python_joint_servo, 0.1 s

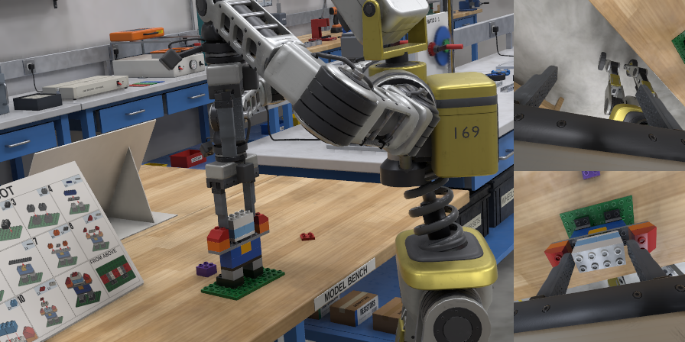R joints 89 35 -94 116 -92 86 -66, 370 -98 145, 0 0 -100, -56 -83 0, 74. L joints 126 69 -87 117 -59 115 -124, 311 290 380, 0 0 -100, 0 -100 0, 110. Torso joints 476. Base. Camera 144 1558 628, 10 -97 -23, -99 -9 -8
right.servo_j([1.555, 0.619, -1.643, 2.023, -1.614, 1.502, -1.146])
right.gripper.move(0.074)
left.servo_j([2.204, 1.196, -1.521, 2.039, -1.037, 2.014, -2.168])
left.gripper.move(0.110)
torso.move(0.476)
base.move(0.000, 0.000, 0.000)

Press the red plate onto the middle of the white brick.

right.servo_j([1.575, 0.624, -1.625, 2.028, -1.586, 1.522, -1.144])
